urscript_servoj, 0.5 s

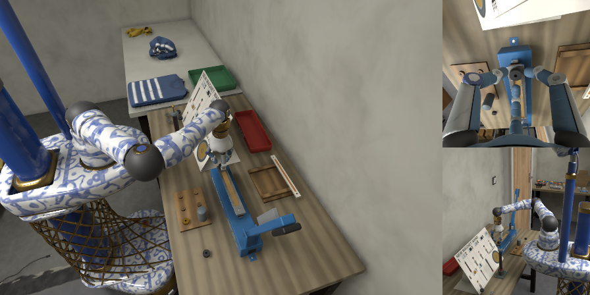R joints 66 85 85 110 -87 84 80, 488 -96 880, 0 -1 -100, 81 -59 1, 33, tips 0 -24 146, 21 12 147, -22 12 147. Torso joints 578. Base. Camera 294 -780 1642, 20 70 -69, 96 -30 -2
servoj([1.1454, 1.4842, 1.4870, 1.9216, -1.5258, 1.4696, 1.4018])
rq_move(196)
set_thumb([0.000, -0.024, 0.146])
set_index([0.021, 0.012, 0.147])
set_middle([-0.022, 0.012, 0.147])
set_torso([0.578])
set_base([0.000, 0.000, 0.0000])

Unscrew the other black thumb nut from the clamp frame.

servoj([1.1510, 1.4909, 1.4670, 1.9279, -1.5418, 1.4537, 1.4203])
rq_move(195)
set_middle([-0.021, 0.012, 0.147])
set_base([0.000, 0.000, 0.0002])
